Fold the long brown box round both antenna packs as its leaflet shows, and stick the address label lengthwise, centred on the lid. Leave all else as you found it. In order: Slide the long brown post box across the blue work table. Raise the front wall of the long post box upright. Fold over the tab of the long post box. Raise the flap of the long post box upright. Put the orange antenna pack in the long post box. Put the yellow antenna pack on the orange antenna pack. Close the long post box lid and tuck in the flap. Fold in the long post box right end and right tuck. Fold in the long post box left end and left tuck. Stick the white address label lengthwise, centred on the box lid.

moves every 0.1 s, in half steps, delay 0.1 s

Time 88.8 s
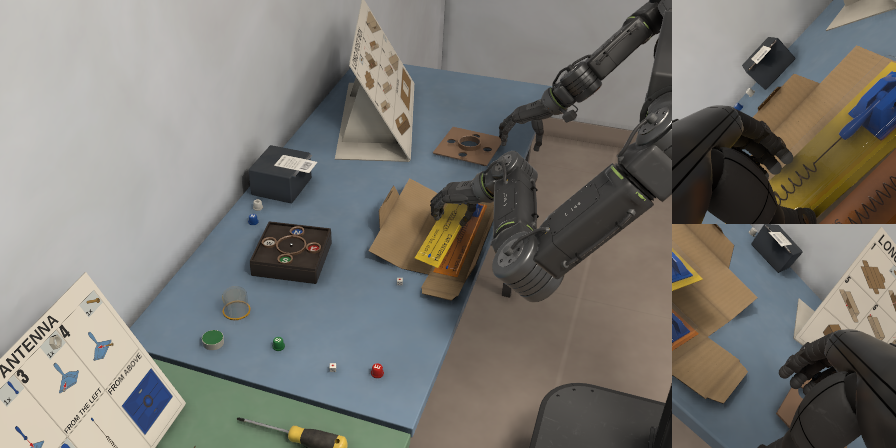C537 R602758669492600503405491529062t512502605i518577606m503576605r490577602l477578591e686685699 L558770614484598508587518453039t512486604i518435605m503435605r490435602l477439592e578730524

L534530532491490482500e648588563
L526538518491490482500e634568557
L516536508492494486500e573530537
L507530502494498489500e523508520
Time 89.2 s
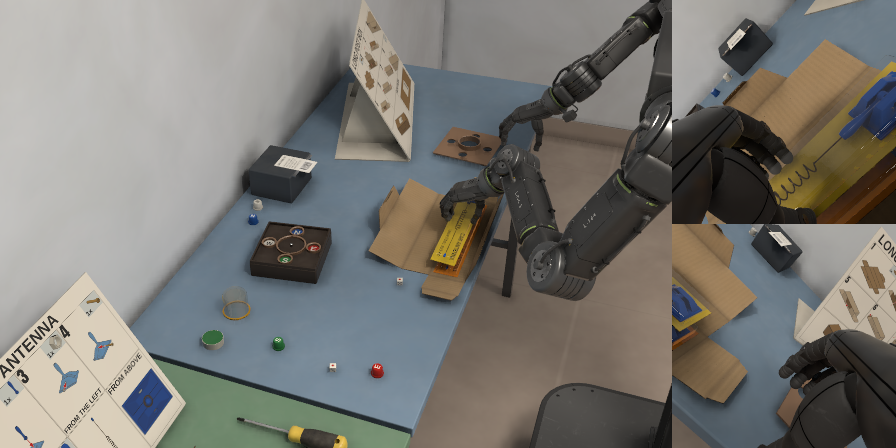C537 R602758670492600503405491529062t512502605i518577606m503576605r490577602l477578591e686685699 L564775621495600503590505457039t513486604i518435605m503435605r490435602l477439592e598743535

L502518499e500498507
Lt500486497i500508499m501504499r500502500
Lt500497500i500502500m500501500r500501500
Lt500501500i500499500m500499500r500499500l500499500
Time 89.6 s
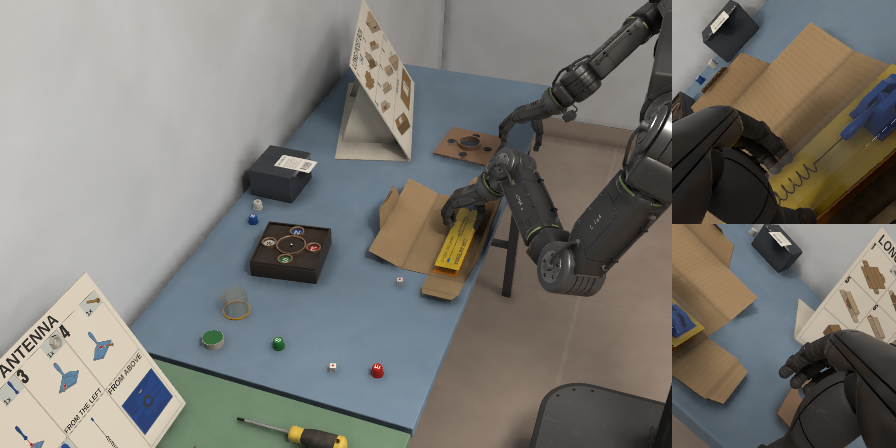C537 R602758669492600503405491529062t512502605i518577606m503576605r490577602l477578591e686685699 L565779622500600500591500458039t512486604i518435605m503435605r490436602l477439592e600744537

Lt500501500i500498500m500498500r500498500l500498500
Lt500501500i500498500m500497500r500497500l500497500
Lt500502500i500497500m500497500r500497500l500497500
Lt500506500i500495500m500495500r500494500l500492500
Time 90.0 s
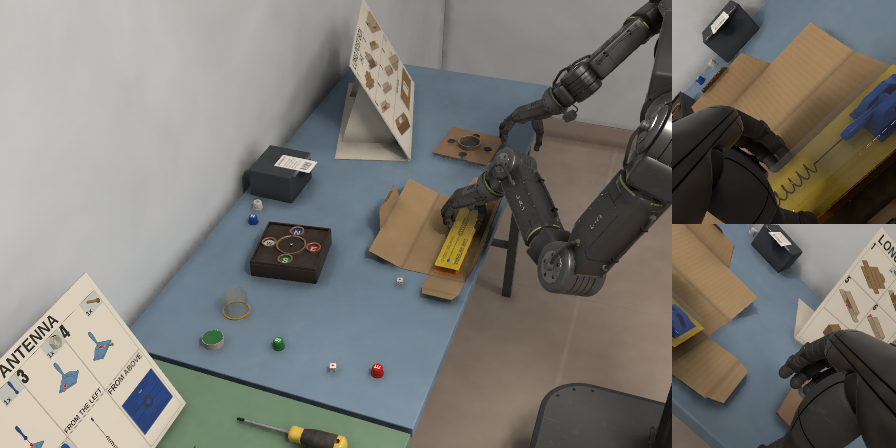C537 R602758669492600503405491529062t512502605i518577606m503576605r490577602l477578591e686685698 L565779622500600500591500458044t512489604i518432605m503432605r490433602l477436592e600744537

Lt500505500i500496500l500490500
Lt500503500i500498500m500498500
hold
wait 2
L499472496507502512500m500499500r500499500
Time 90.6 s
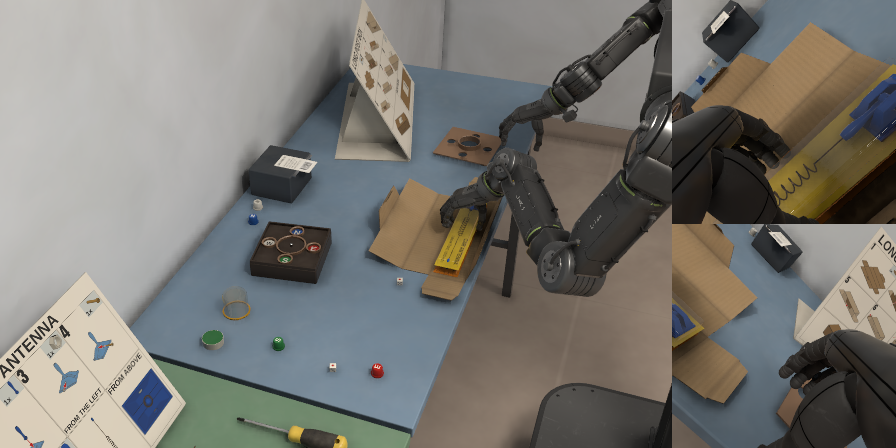C537 R602758669492600503405491529062t512502605i518577606m503576605r490577602l477578591e686685699 L565779622500600500591500458053t512493605i518428605m503428605r490428602l477426592e600744537

L500450490511504524500
L494446472513506523500
R497498492m500501500r500501500l500501500 L486460448509506516500t500499500i500501500m500501500r500501500l500501500
R464500472500496500500 L472478421506506505500t501494500i500503500m500502500
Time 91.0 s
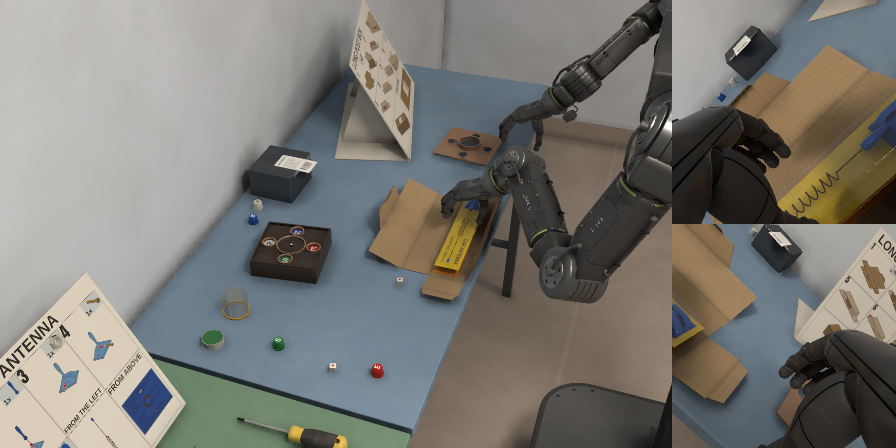C537 R602758670492600503405491529062t512502605i518577606m503576605r490577602l477578591e686685699 L564772619489599506589512456053t512493604i518428605m503428605r490427602l477426592e600744533

R426502446500490497500t500499500i500501500m500502500r500502500 L462490398505506496500t500498500i500502500r500502500l500502500e478486396
R399502426499486496500 L456498386502506493500t500496500i500503500r500502500e474478384
R391502420499484496500t500498500i500502500m500502500l500502499 L455500381503506490500t499500500i500501500m500502500r500502500l500502500e477468381
R391502420500486497500r500501500 L457500382503506490500t500496500i500502500m500501500r500502500e483460382
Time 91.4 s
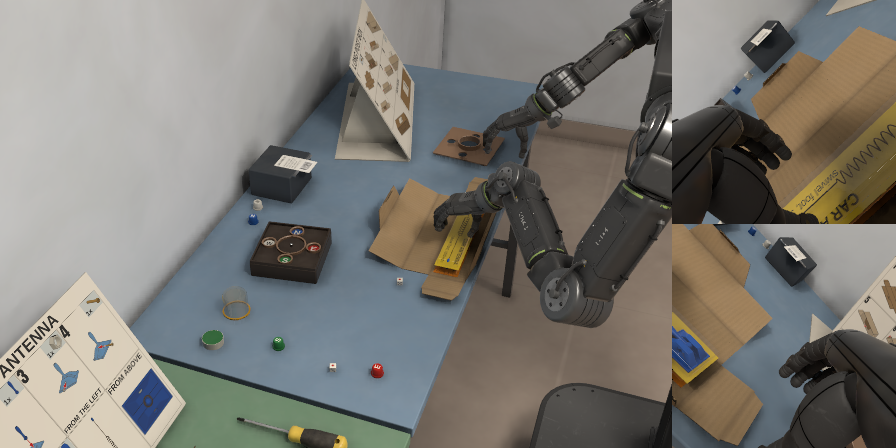C537 R592759663493600502403493525064t512501605i518578606m503578605r489578602l477578591e677695698 L559770605490599509588513454048t513490605i518430605m503429605r490429602l477428592e598742516

R391502420500486497500r500501500 L460498382501506492500t500499500m500503500r500502500l500502500
R391502420500486497500m500501500r500501500l499503499 L462500388501506492500t501496500i500502500m500501500
R391502420500484497500t500499500i500501500m500501500r500502500 L465506401501506492500t500501500i500501500m500501500
R392502421500486497500m500501500e382536447 L475522431500504493500
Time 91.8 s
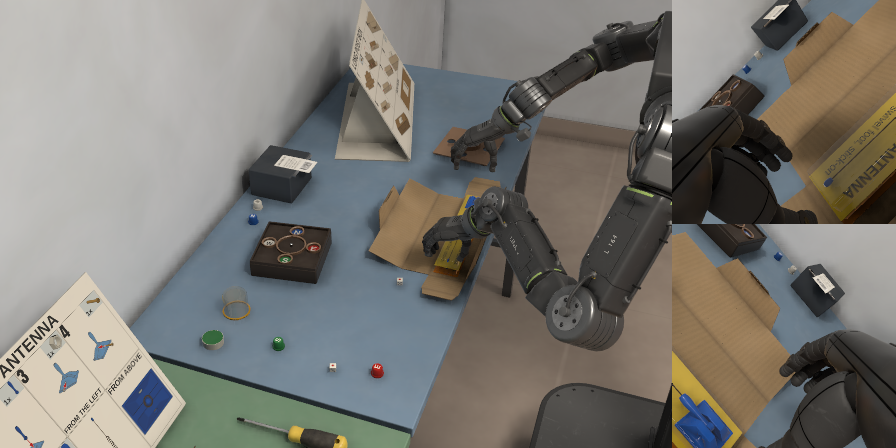C537 R570760647496600501401496515067t512499605i518579606m503579605r489579602l477579590e657709692 L551771582496599510586508450042t513487605i518433605m503432605r490431602l477430592e595735496

R392504421499486498500t500498500i500502500m500502500l500502499e382524441 L485542461498502494500
R391504422499486498500 L493562485497500492500
R391502422499486498500r500501500 L499574496497500492500
R392502424499486498500l500502499 L502564499496500495500
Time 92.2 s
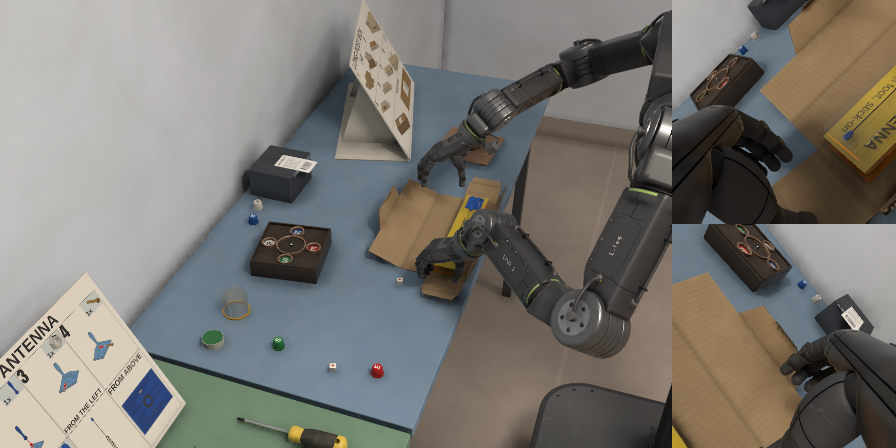C537 R551761633499600500400499506071t512497605i518581606m503581606r489581602l477580590e636714682 L548778575501600510586504449044t512489605i518433605m503432605r490431602l477430592e596731488

R399502426499486498500 L503546500
R430502448500490500500 L503524500
hold
hold
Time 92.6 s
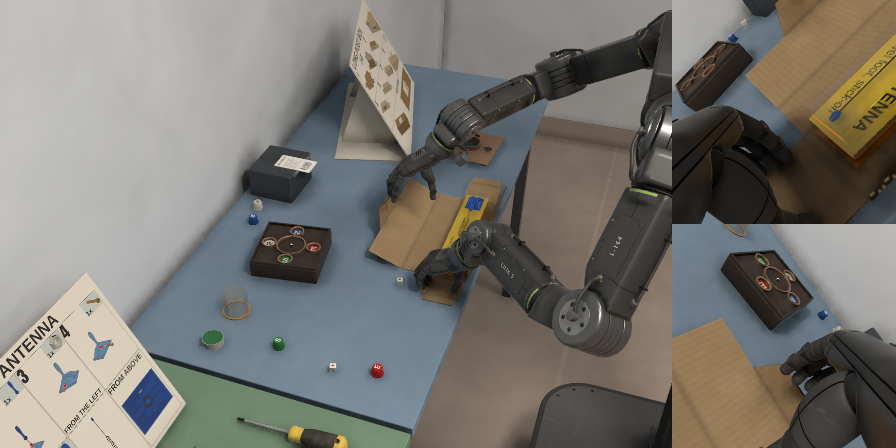C537 R536761621501600500400501498071t512497605i518581606m503581606r489582602l477581589e620714668 L548784575503600508586502449044t512489604i518433605m503432605r490431602l477430592e596732491

hold
Lm500501501
hold
Lt501499501
R497500500
R496500501
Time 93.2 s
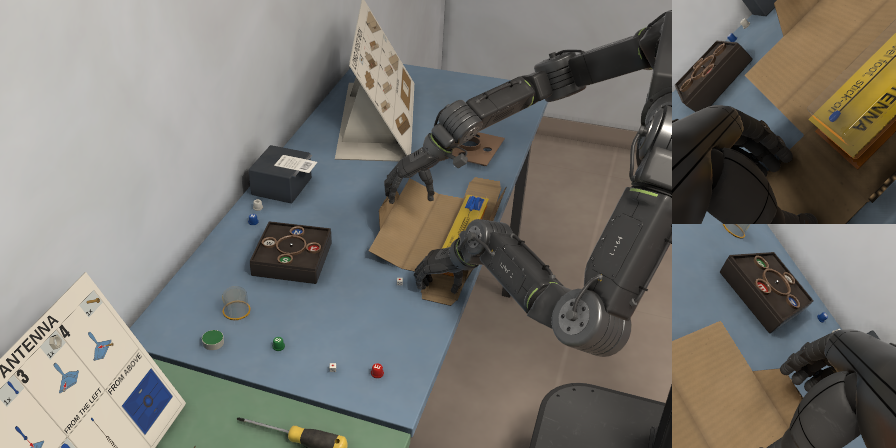C537 R535761621500600500400500498071t512497605i518581606m503581606r489582602l477581589e619715667 L548784576503600508586502449045t512490604i518433605m503432605r490431602l477430592e596733491

hold
hold
hold
R475504507499508488500 Lm501500501
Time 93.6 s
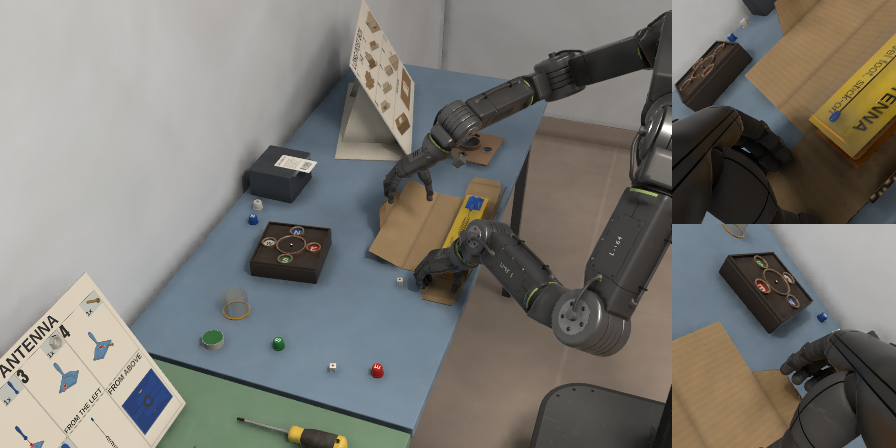C537 R535761621500600500400500498071t512497605i518581606m503581606r489582602l477581589e618715667 L548784576503600508586502449044t512490604i518433605m503432605r490431602l477430592e596733491

R450508513499516478500
R437514516498520471500 Lt502498500
R443520514499518473500
R463538508500514480500
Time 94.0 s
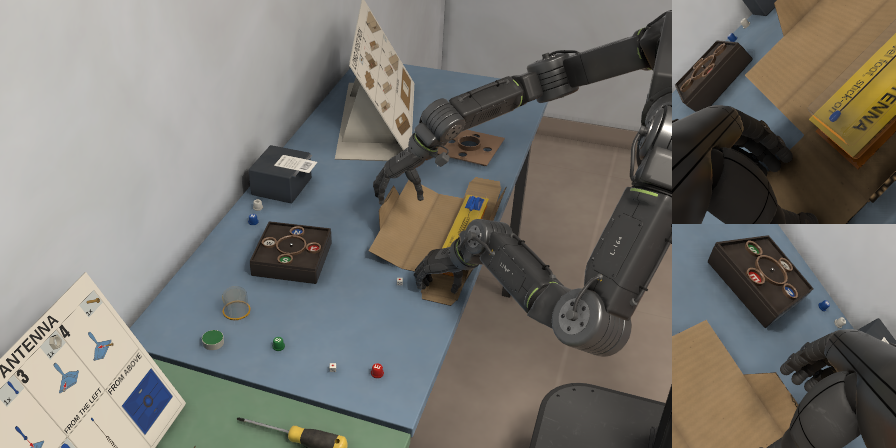C537 R528763623510600499401510505071t512497605i518581606m503581606r489582602l477581589e612712661 L548784576503600508586502449044t513490604i518433605m504432605r490431602l477430592e596733491

R482560503499510486500 L506520498
R494584499499510488500 Lt501497501m500500502
R499596498500508490500
R500574497500506493500
